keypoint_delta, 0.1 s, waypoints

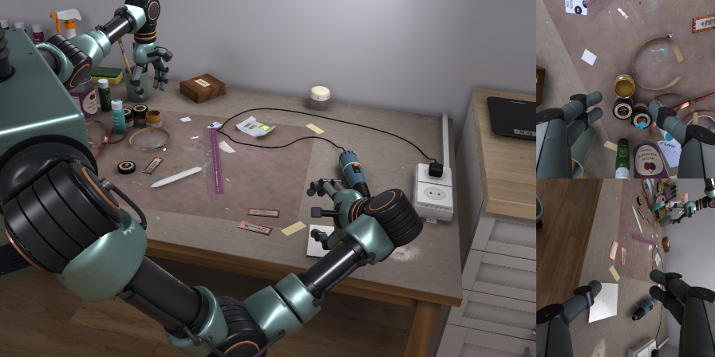R 121 691 873, -41 55 73, 0 -80 60, 62, tips 0 -40 145, 12 39 147, -12 39 147. L -309 748 1486, 0 100 0, -51 0 -86, 60, tips 0 39 146, 12 -38 146, -12 -38 146. Camera 1627, 2 57 82, 100 -4 0

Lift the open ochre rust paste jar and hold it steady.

R499518501502499500501507496t500500501i500500500m500500500 L500519500499500496502500504t500499499i500500500m500500500
